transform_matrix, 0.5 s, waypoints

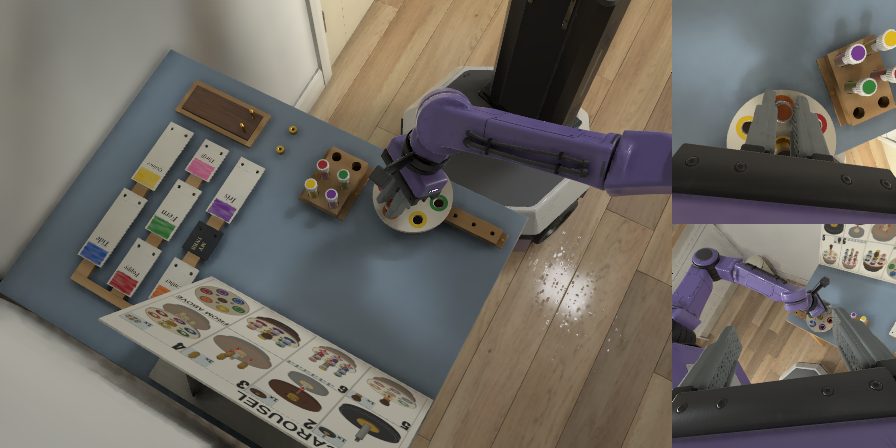R 356 -66 583, 24 75 -61, 83 -49 -27, 94. L 497 137 92, 41 -10 -91, -25 -97 0, 19. Camera 775 455 1137, -17 -31 -93, -75 66 -9
right matrix: 0.501 0.830 0.244 0.356 0.444 -0.489 0.751 -0.066 0.743 -0.268 -0.614 0.583; gripper: 0.094
left matrix: 0.880 -0.246 0.406 0.497 -0.225 -0.969 -0.099 0.137 0.417 -0.004 -0.909 0.092; gripper: 0.019

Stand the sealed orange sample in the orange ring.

right matrix: 0.501 0.830 0.244 0.356 0.444 -0.489 0.751 -0.066 0.743 -0.268 -0.614 0.582
left matrix: 0.881 -0.246 0.403 0.497 -0.225 -0.969 -0.098 0.137 0.415 -0.004 -0.910 0.091; gripper: 0.034
